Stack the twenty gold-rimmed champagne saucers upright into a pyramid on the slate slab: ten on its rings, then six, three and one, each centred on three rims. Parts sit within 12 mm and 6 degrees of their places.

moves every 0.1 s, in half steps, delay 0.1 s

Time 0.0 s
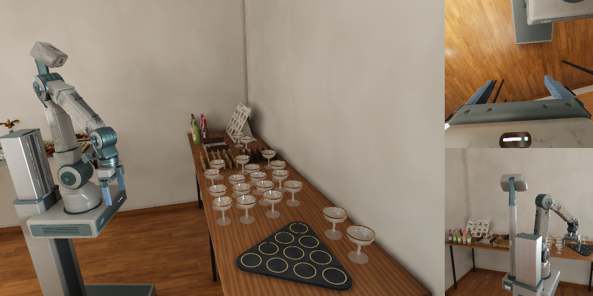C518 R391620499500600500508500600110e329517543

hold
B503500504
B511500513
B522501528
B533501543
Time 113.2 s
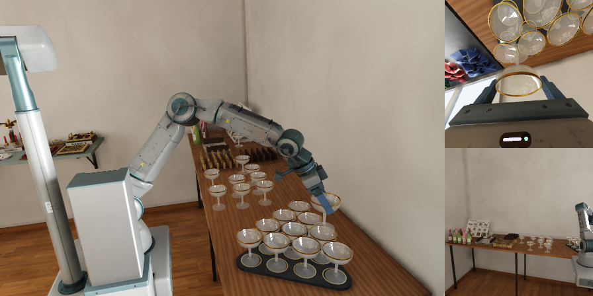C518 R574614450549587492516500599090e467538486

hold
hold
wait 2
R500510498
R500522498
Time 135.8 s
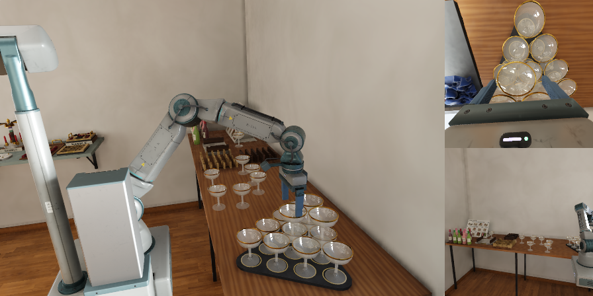C518 R549616462500600501484499599099e466538489

R470490598498496500500
R466502608500496500500
R464514612502496502500
R464522612500496502500
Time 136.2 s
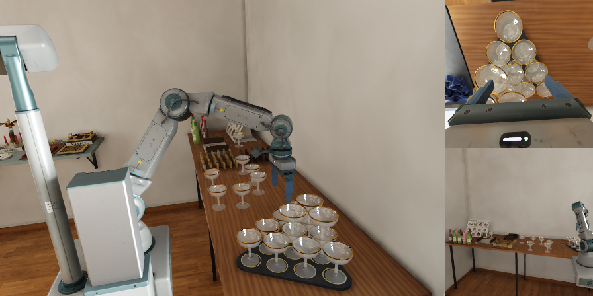C518 R542615482500600500481500598110e457534497

R464530610500496500500
R466532608500496500500
R467534606502496500500
R466536608500496500500
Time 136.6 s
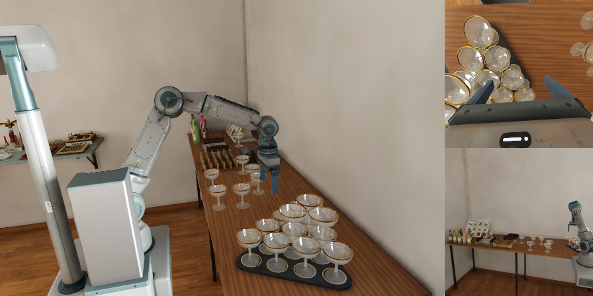C518 R535621505500600500478500598110e452535504

R464536608500496500500
R464534608500494500500
R466534608e482522548
R466534608502496500500e484526550
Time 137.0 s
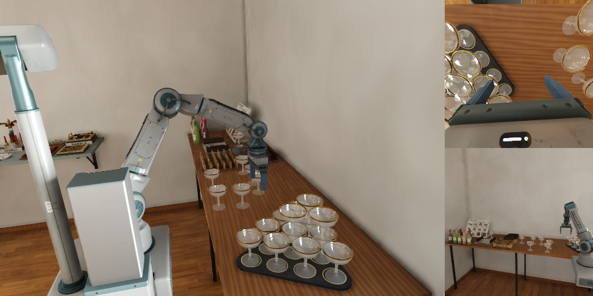C518 R528628528500600500475500597110e448538514

R464534608502496500500
R467534606500496500500
R467536606500496500500
R467538604
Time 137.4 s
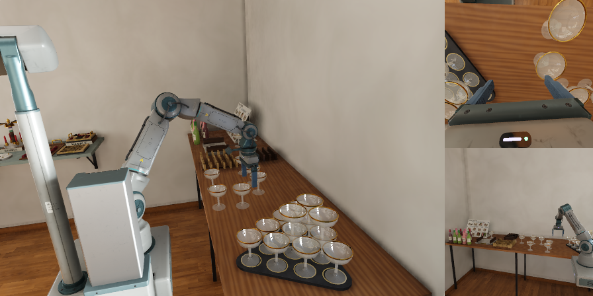C518 R522635547500600500473500596110e445542521

R472540585502498500500
R480542560
R491536533
R495524515
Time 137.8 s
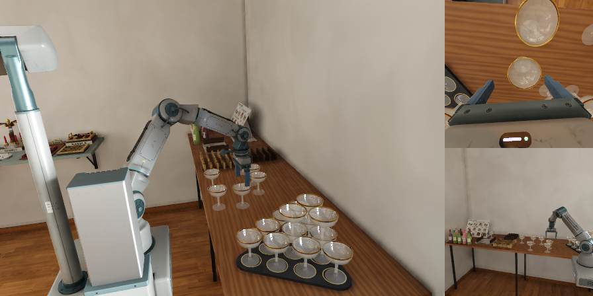C518 R516644566500600500471500596110e444551531

R499510504500498500500
hold
hold
hold
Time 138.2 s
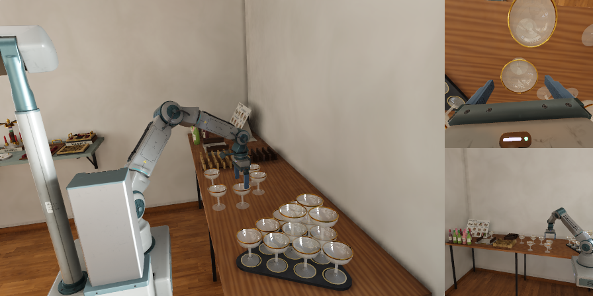C518 R516646567500600500470500596110e445551531

R498514502
R495530503
R495540503
R498538502
R498528500
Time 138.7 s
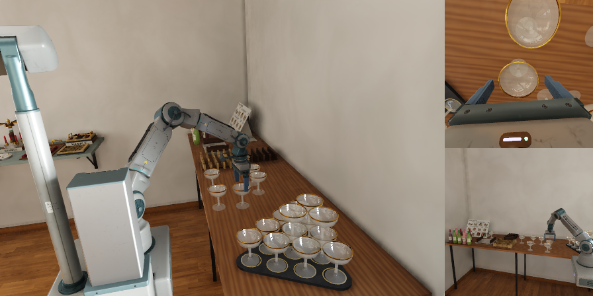C518 R515652568500600500470500596110e446554533

R498516500500500500473
hold
hold
R500498500
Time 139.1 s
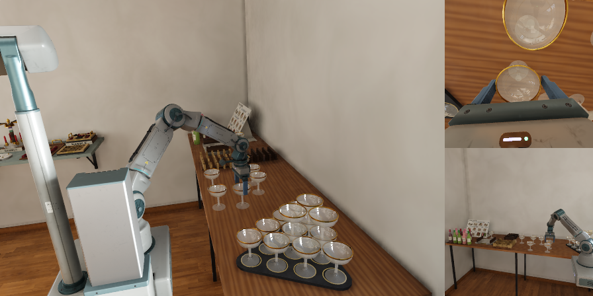C518 R515655568500600500470500596090e446555534

hold
hold
R502498500500500500490
hold
hold
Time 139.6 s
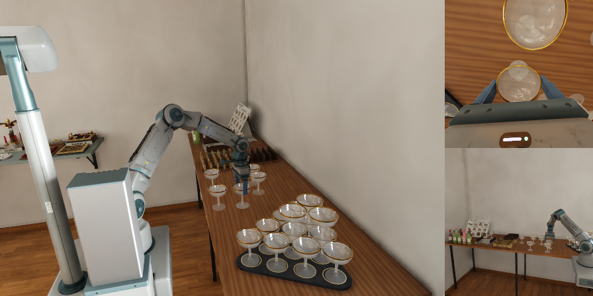C518 R515655568500600500470500596090e446555534

hold
R501490496
R501478492500502500500
R505456481500506500500
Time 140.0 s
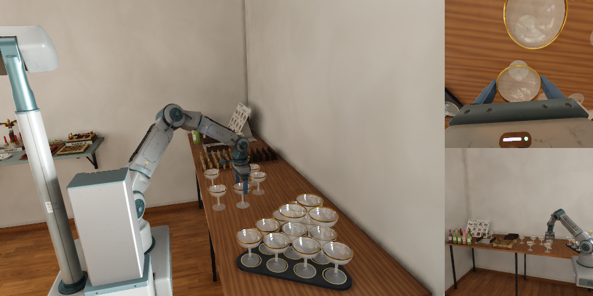C518 R515653567500600500471500596090e446554533

R512440463500508500500
R522436439500514500500
R532442416500522500500
R536450404500526500500e504468464
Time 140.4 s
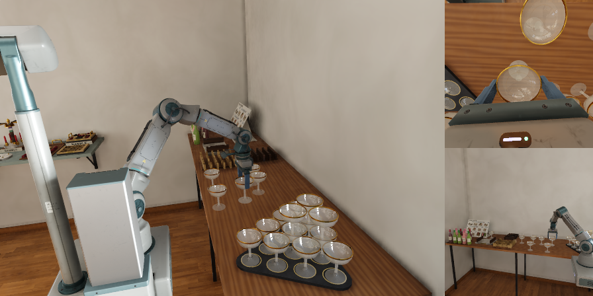C518 R519641556500600500481500598090e445546526

R536452401500530500500
R534454400500532500500
R536454401498534500500
R536454401498536500500
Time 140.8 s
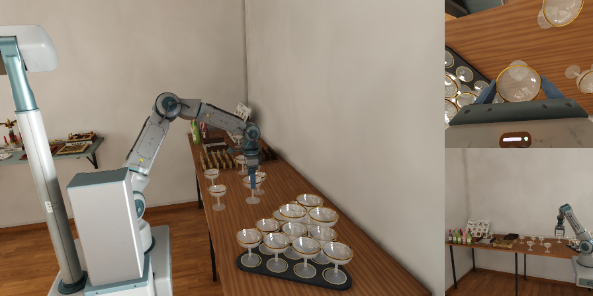C518 R526633537500600501501499600090e446542520

R536454402500536500500
R534454400500536500500
R536454401500536500500
R536458401500534500500
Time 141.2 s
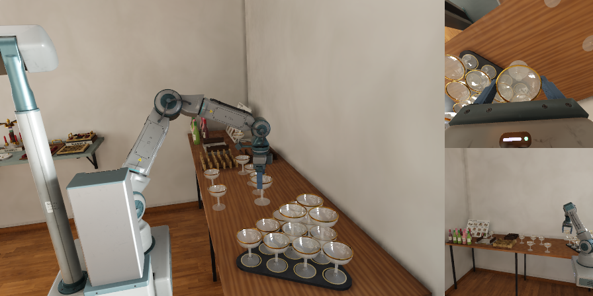C518 R534622514500600501530500595090e450538511

R537460399500534500500
R537464397498532500500
R536468401498528500500e534510477
R532484416500522500500e535512481
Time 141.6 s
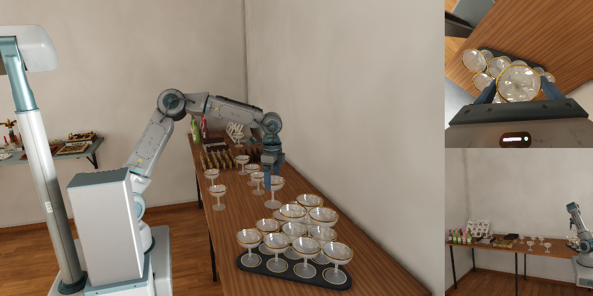C518 R542614493500600500551500586090e457538505

R525498433500516500500
R515508456500510500500
R508510477
R501508492
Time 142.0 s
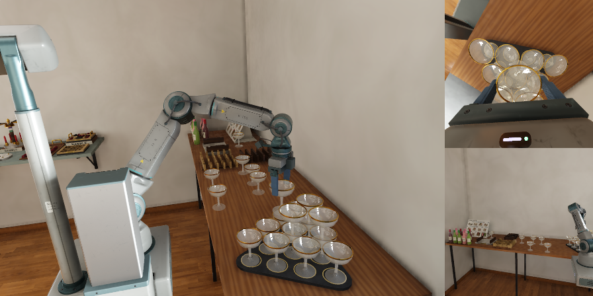C518 R546615482500600501558500582090e462540502

hold
hold
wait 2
R500508502
R499520504
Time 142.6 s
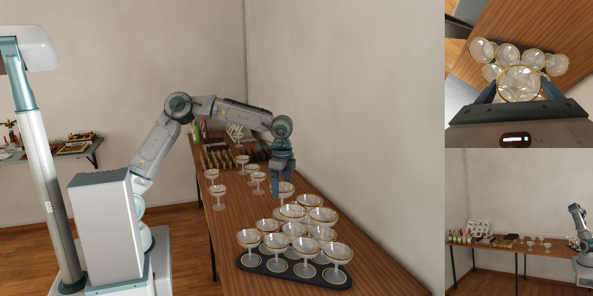C518 R546616482500600500558500582090e462540502

R499532504
R500536502
R500534500
R500528500
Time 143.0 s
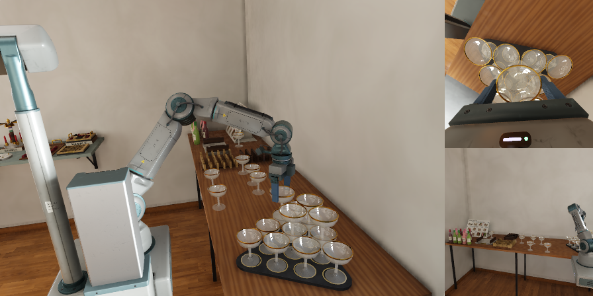C518 R545621483500600500558500582090e463541503

R500520500
R500510500
hold
R500500500
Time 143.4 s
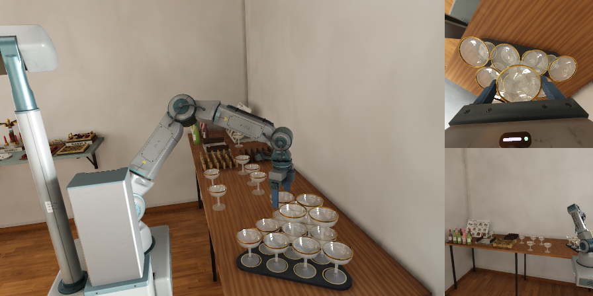C518 R546626483500600500558500582090e464542504

hold
hold
R500500500500502500510
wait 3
R498494500
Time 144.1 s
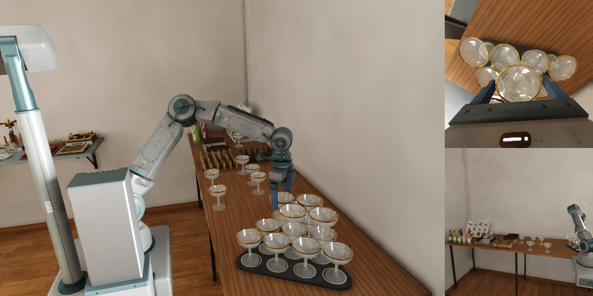C518 R546626483500600500558500581100e464543504

R498486500
R498470502500498500500
R497452506
R487450520500496500500
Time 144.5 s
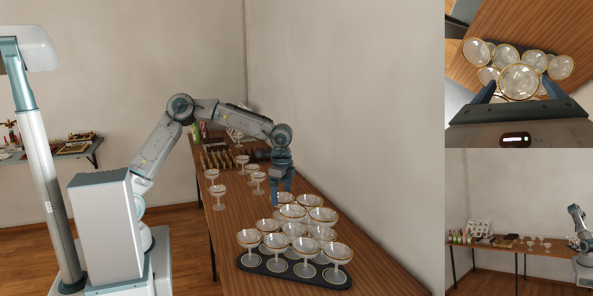C518 R545620483500600500558500582100e462541503

R471466540500490500500
R456490562500484500510
R447512577500478500500
R440524583500472500500
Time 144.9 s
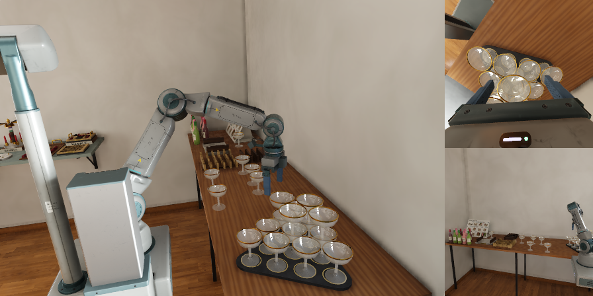C518 R539617493500600501551500586110e456537504

R437528587500468500500e448486522
R437528587500466500500
R437528587500466500500
R437528587500466500500
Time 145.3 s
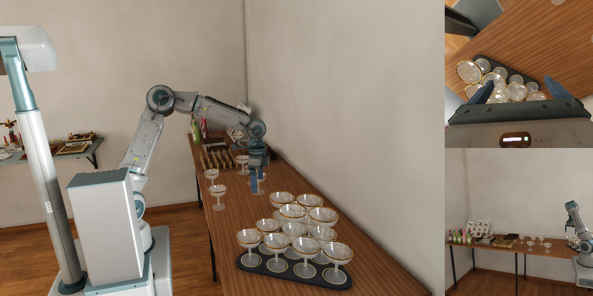C518 R524623513500600500526500596110e442533509

R438528585500464500500
R439528587500462502500
R439528587500464502500
R440528585500464500500
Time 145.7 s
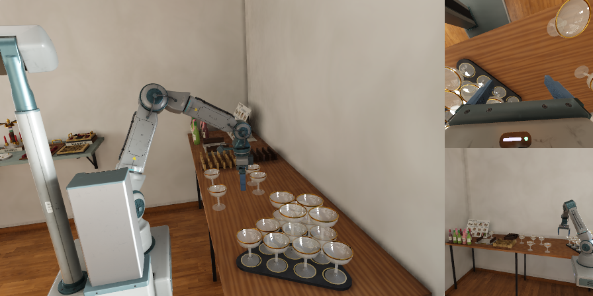C518 R512629531500600500500500600110e435532512

R437528587500464500500
R437528587502466500500
R437530587502468500500
R438530585500470500500
